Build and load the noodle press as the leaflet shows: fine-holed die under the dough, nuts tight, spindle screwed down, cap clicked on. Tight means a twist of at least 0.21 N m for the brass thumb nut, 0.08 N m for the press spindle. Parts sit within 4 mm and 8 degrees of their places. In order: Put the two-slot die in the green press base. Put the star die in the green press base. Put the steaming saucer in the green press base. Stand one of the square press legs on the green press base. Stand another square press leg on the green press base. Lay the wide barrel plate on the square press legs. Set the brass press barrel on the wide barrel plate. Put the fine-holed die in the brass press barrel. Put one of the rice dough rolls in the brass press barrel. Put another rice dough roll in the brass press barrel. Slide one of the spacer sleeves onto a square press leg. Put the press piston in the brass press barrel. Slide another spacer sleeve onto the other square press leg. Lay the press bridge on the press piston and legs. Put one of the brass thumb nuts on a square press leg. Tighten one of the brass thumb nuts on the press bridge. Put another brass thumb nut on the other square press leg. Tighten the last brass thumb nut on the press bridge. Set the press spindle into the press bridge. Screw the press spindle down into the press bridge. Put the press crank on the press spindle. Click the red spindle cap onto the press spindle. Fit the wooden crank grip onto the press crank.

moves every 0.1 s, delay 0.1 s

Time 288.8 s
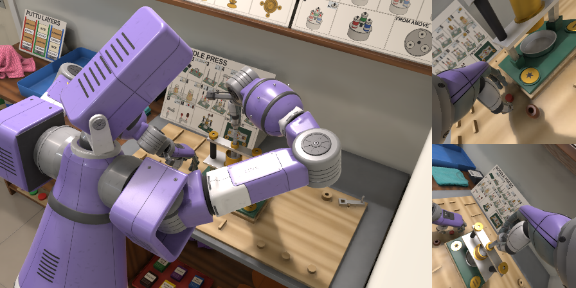C541 R518699503500600500513500599020t515529624i524564625m506565625r490540559e554651414 L478764516500600500426500433044t515483624i524424625m506423625r490460566e397682526

R501500501500556500500e479480541
R501500500500558500500
R501500500500558499500t500513497m500493498r500501499e472486545
R501500499500558499500e465481543
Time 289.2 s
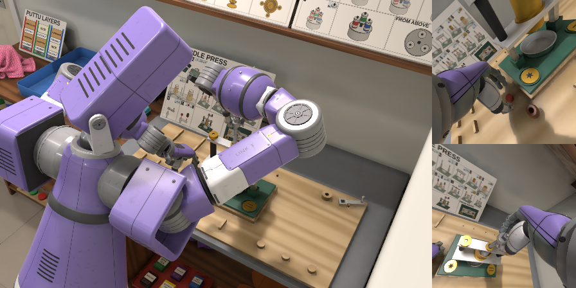C541 R518699503499600500580501560021t516529624i524564625m506565625r490541557e546644430 L478763516500600500426500433044t515483624i524424625m506423625r490460566e397682526

R501500499500554499500e461472534
R500500499500544499500t500514496r499501499e463472525
R500500499500531500500e473481516
R501500499500516500500
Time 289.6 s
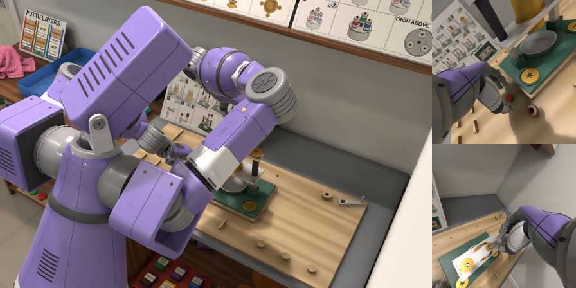C541 R518699503500600500599500488021t515528624i523564625m506564625r490542556e532635444 L478764516500600500426500433044t515483624i524424625m506423625r490460566e397682526

hold
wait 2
R500500500500500500500t500509498i499496499m500496499
R500500500500499500500t500502500i500499500m500499500
R501500500500491500500t500499500i500501500m500501500
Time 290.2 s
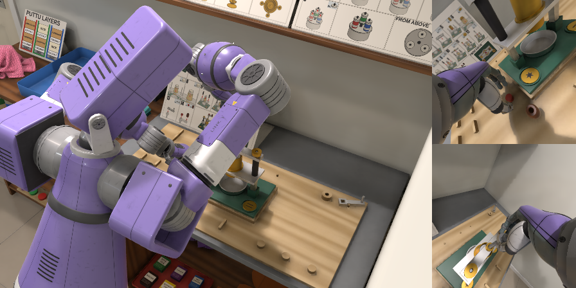C541 R518699503501600500597500474021t515528624i523563625m506564625r489543556e528633446 L478764516500600500426500433044t515483624i524424625m506423625r490460566e397682526

R500500499500480500500t500499500i500501500m500501500
R500500499500464500500t500498500i500502500m500502500
R500500500500451500500i500502500m500502500e525497466
R500500500500444501500
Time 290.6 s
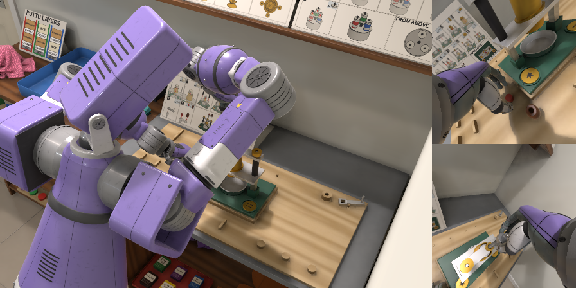C541 R518699503501600500600499501025t515525624i524565625m506566625r489543556e532632442 L478764516500600500426500433044t515483624i524424625m506423625r490460566e397682526

R500500500500442501500e532509455
R500499500500442500500i500501500m500501500r500499503
R500499500500443500500i500501500m500502500r501498506
R500500499500445501500i500502500r501498508e524524461
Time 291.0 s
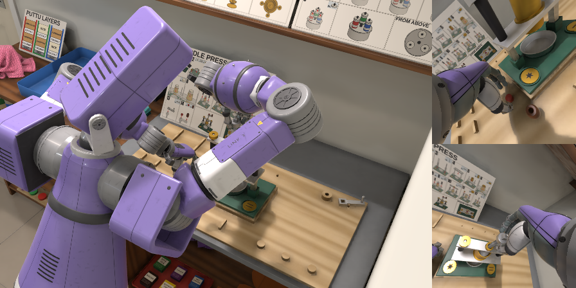C541 R518699503500600499568500573027t515525624i524567625m506567625r489542556e544635424 L478763516500600500426500433044t515483624i524424625m506423625r490460566e397682526

R500500500501448501500
R500500500501452501500r500500504
R500500501501453501500
R501500501500453501500
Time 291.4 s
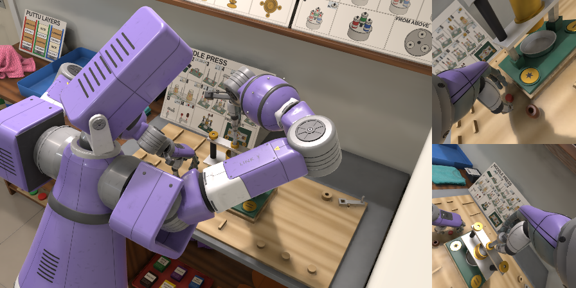C541 R518699503501600499499501600029t515525624i524569625m506569625r490540564e552645412 L478764516500600500426500433044t515483624i524424625m506423625r490460566e397682526

R501500501500452501500r500500501e507536512 Le501500500
R500500500500452501500e504540521
R500501499500457501500
R500500500500466501500
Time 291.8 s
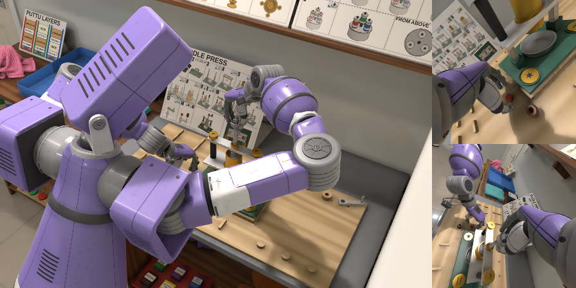C541 R518699503501600500436501577029t515525624i524569625m506569625r490540566e555658415 L478764516500600500426500433044t515483624i524424625m506423625r490460566e397682526

R500500500500479500500
hold
hold
hold
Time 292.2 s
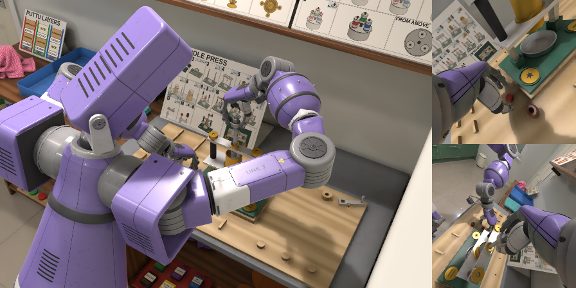C541 R518699503500600501415500552029t515525624i524569625m506569625r490540566e554662422 L478764516500600500426500433044t515483624i524424625m506423625r490460566e397682526

Rt500505500i500496500m500495500
R499500500499501500500
Rt500505500m500495500
R500500500500501500500t500500499i500496501m500501500
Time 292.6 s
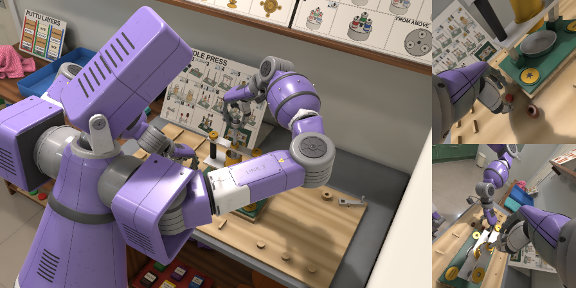C541 R518699503500600500415500553024t515527625i524565625m506566626r490540566e554662422 L478764516500600500426500433044t515483624i524424625m506423625r490460566e397682526

R500500500500508500500i500496500
R500501500500518500500i500495500
R501500500500532500500t500507499i500498499m500496499
R501500500501543500500t501513498i499497499m500493498r500500497e504487476
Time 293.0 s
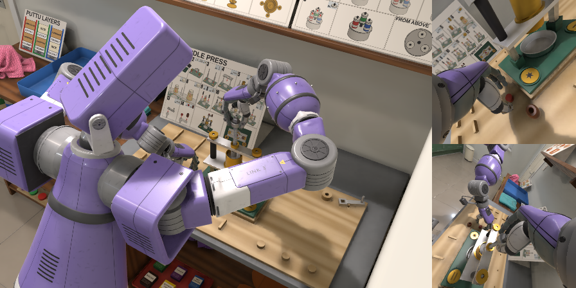C541 R518699503500600499426501567024t515526624i524563626m506567626r490540566e554661419 L478764516500600500426500433044t515483624i524424625m506423625r490460566e397682526

R500500500501548500500t501515497i499495498m500492497
R500500500501549500500i498493498m499491497r500500497
R501501501500548500500t501514496i498492497m499490496r500500497
R501501501500550500500e494481511
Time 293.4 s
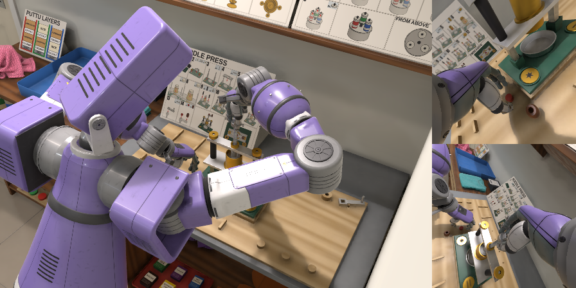C541 R517699503500600500484500599020t515530624i524564626m506567626r490540563e555655412 L478763516500600500426500433044t515483624i524424625m506423625r490460566e397682526

R501500500500553500500r500500497
R502500500500554500500m500491497r500500497e485479531
R502500500500558500500
R502500500501557500500t499514496r500501497e475481543
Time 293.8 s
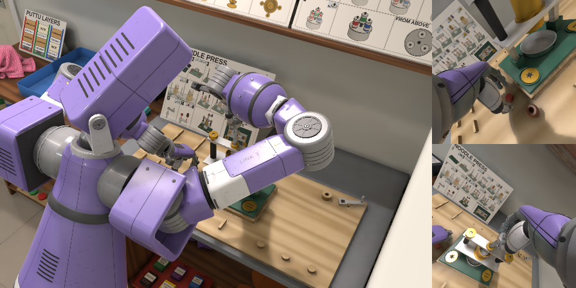C541 R517700503500600499556501583020t517530624i524564625m506566625r490540559e551647420 L478764516500600500426500433044t515483624i524424625m506423625r490460566e397682526

R502500500500558499500
R502501499499558499500e468484542
R501501498499556499500t498515496r500501499e461475537
R501500498500544499500e464473525
